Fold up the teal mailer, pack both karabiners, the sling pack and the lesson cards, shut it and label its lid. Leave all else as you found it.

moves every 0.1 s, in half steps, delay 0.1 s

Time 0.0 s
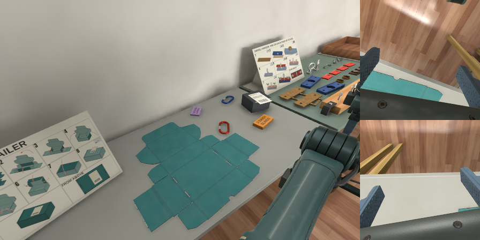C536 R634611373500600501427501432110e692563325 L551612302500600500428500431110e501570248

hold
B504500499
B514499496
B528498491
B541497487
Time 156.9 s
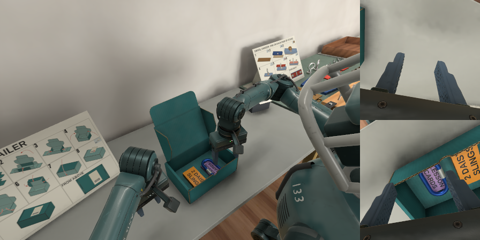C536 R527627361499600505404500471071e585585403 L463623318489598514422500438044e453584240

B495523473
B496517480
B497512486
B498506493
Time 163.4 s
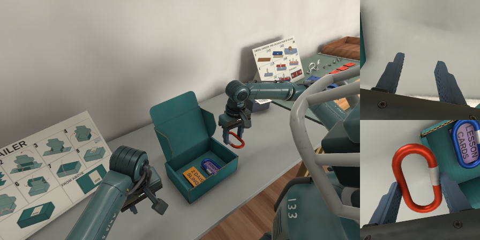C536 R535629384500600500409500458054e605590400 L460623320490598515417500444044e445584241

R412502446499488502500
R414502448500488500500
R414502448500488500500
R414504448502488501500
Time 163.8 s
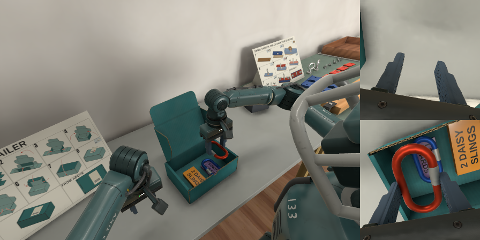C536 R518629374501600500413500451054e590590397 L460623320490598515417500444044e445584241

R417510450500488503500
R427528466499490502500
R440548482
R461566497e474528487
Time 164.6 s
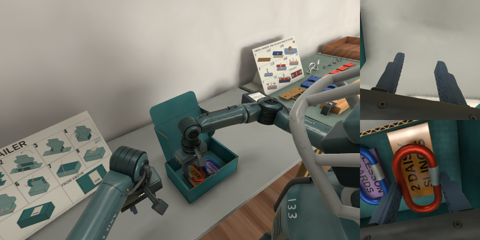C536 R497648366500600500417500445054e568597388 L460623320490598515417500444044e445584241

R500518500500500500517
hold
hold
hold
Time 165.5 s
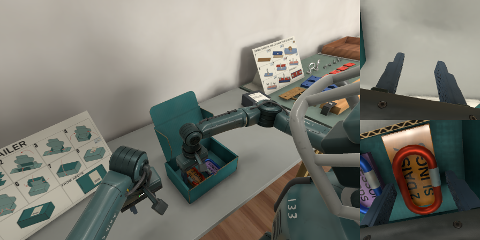C536 R498653365499600501417500445071e569600388 L460623320490598515417500444044e445584241

R506516489502500501500
R504510493502500501500
hold
hold
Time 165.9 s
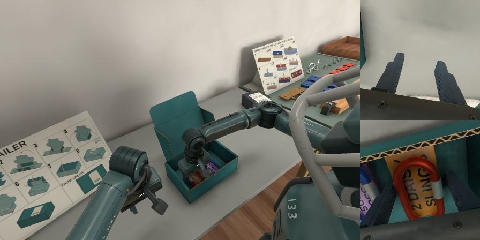C536 R499655363498600502417500445071e569602389 L460623320490598515417500444044e445584241

R500500500500500500480
hold
hold
hold
hold
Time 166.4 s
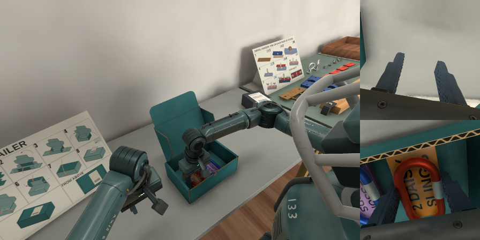C536 R499655363498600502417500445055e569602389 L460623320490598515417500444044e445584241

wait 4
R496500505
R494500511
R493498512
R492498509
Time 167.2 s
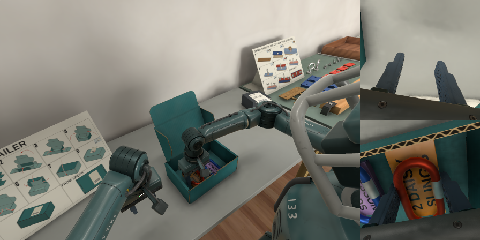C536 R498655364498600502417500445055e569602388 L460623320490598515417500444044e445584241

hold
R499498502500500500517
hold
hold
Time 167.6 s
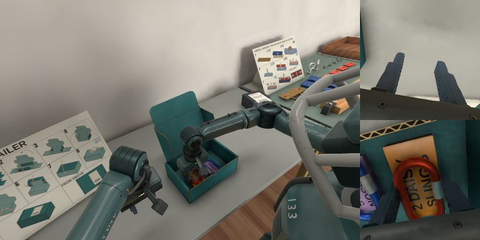C536 R497655365498600502417500445063e569602388 L460623320490598515417500444044e445584241

hold
hold
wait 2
R501458498
R504416495
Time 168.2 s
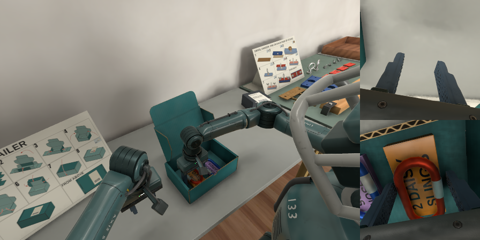C536 R497655365498600502417500445072e569602388 L460623320490598515417500444044e445584241

R507398495e504440498
R513404497e508442499
R533418501e524458509
R553434507501496498500 L503500503500496497535
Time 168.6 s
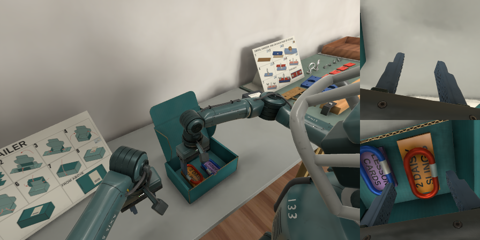C536 R500633364498600502417499445072e571589389 L460623320490598515417500444044e445584241

R566440520506482499500 L511504514497478487500
R568436530510466500500e568448522 L520508526495456475500
R567434539513456500500e570438516 L525510536494444467500
R562430541513454500500e573436508 L527508537492442465500
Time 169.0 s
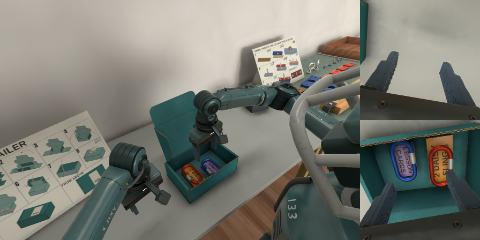C536 R513620369497600507427502431072e584580393 L463624323500599511431508428069e444583247

R561428542514452501500e576438502 L527508537493440464500
R561430539516452500500e577446498 L528506538495440465500
R561428539514452499500e574460498 L527506540493440464500
R558428540513454500493e575462494 L526508541492440465500
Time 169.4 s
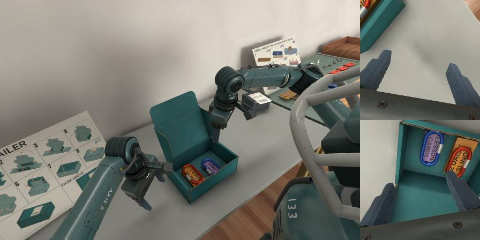C536 R525606376493599515452510413072e597570393 L468626331519598511467516407079e444584252

R547434541513454500500e563472492 L526508541492440465500
R528440538514454499500e544476490 L527506540492442465500
R484456539514456496500e501474486 L524506543493440464500
R441472537512460494500e459478484 L524506543495442465500
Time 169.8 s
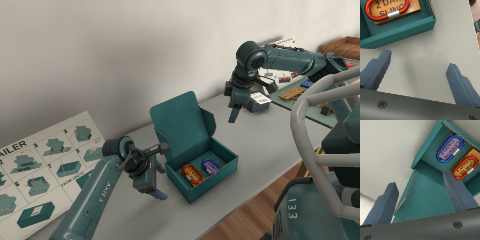C536 R535591386486597522488520403065e610562391 L474627341540590519520512403079e443586257

R414482536513462493500e429488486 L522512539494448469500
R406486537513464493500e419494483 L521518535495456475500
R404488535512464494500e415496477 L524528527499474486500
R401488536512464494500e413500473 L523538519
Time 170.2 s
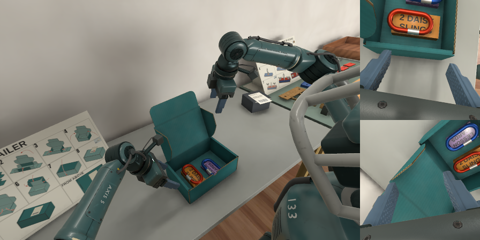C536 R517586394484595526516528406065e593560387 L479631349549581532555500416079e443588258

R401488536512462494500e411502466 L517530511
R401488536512462494500e410504458 L508518506
R409488532514466496500 L503508503
R420490528511472496500
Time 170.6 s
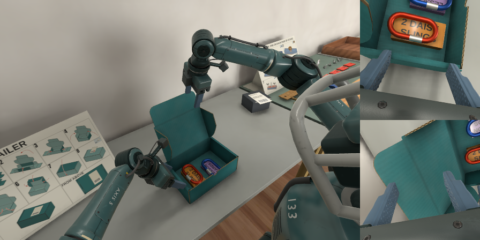C536 R497583402481594529542535416065e574561378 L482636351549581533556500417079e443590260

R453496516507482498500
R482500506
hold
hold
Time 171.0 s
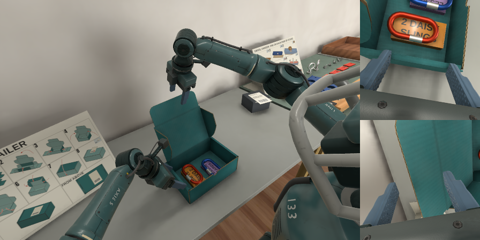C536 R489582404479593531552537423065e567562374 L482636351549581533555500417079e443590260

hold
L500506500
L500512500
L500514500
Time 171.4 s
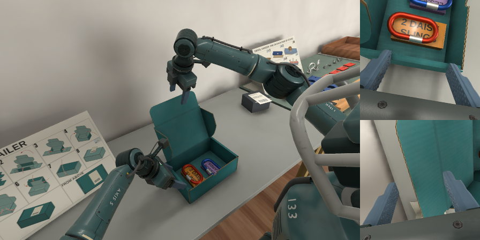C536 R489582405479593531551537423065e567562374 L482637351549581533555500417079e443590260

L500516500
L500518500
L498520499
hold
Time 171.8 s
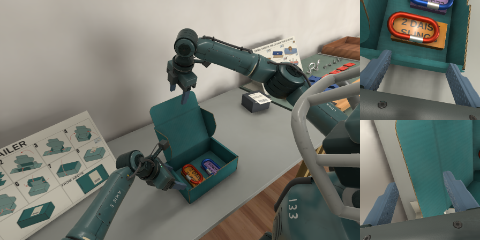C536 R489582404479593531551538423065e568562374 L482637351549580534555502417079e443590259

hold
R492526509 L498522499
R488550518500500500485 L500524500
R489560517
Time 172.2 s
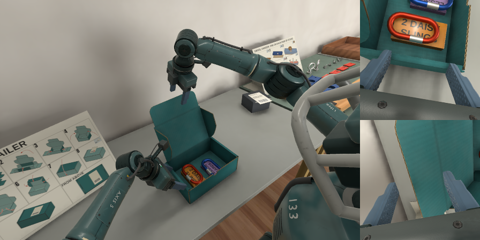C536 R488585405479593531551538423065e567564376 L482637351549580534555502417079e443591259

R495550506
R512532482 L498524499
R528512459500500500480e542488524
R538500443
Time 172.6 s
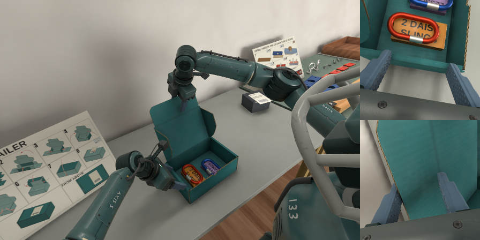C536 R489593404478592532551539423047e573565381 L482637351549580534555502417079e443591259

R541510440497500495466
R532514451 L498526499
R526502462500500500500
R517500473503500503500
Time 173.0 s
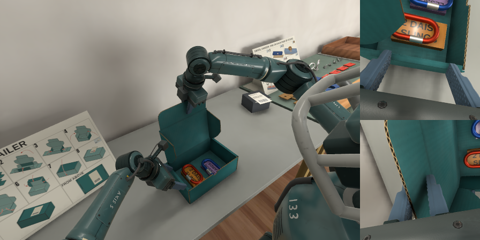C536 R497592393479592532552538423011e580563384 L482637351550580535555502417079e443591259

R511498483509502508500
R504500493525502517500e533486507
R500502500540500527500e541482507
R495504506547500531500
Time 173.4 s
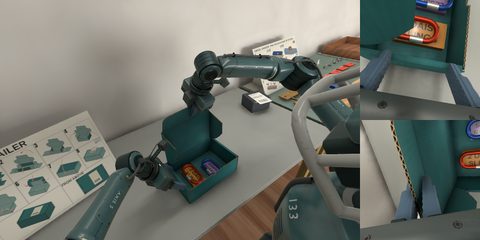C536 R500592389471585543547552429008e587561385 L482637351550580535555502417079e443591259

R489506517547500531500
R483512527549500532500
R475520537549500532500
R470528543549500532500
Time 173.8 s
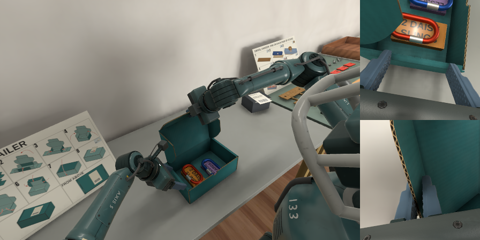C536 R497594392454557568532582452009e589561387 L482637351550580535555502417079e443591259

R468534546547500531500e477526507
R468540546543500530500e468534505
R473540540535500523500
R484526523520500514500
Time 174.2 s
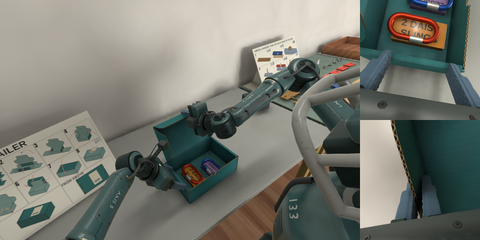C536 R492600400446525580514597479008e585566388 L482637351550580535555502417079e443591259

R494508508505500504500
R503492497489502491500
R506484492475502483523
R508478491463500475500
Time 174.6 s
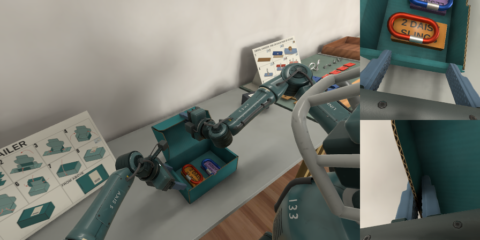C536 R491602402446519582510598484007e584569388 L482637351550580535555502417079e443591259

R509474489456500469500
R510468485451500465500
R511460480448500466500
R509444479456500472500e494470479
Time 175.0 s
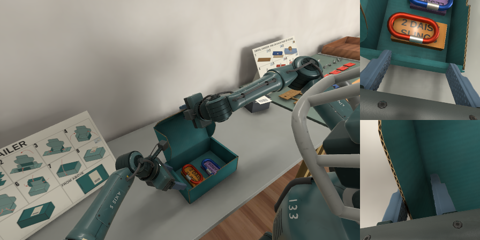C536 R493596399454554571530584455030e588563387 L482637351550580535555502417079e443591259

R508430484465500477500e486466473
R502428494474500481500
R491438511477500484500
R473464537480500486500
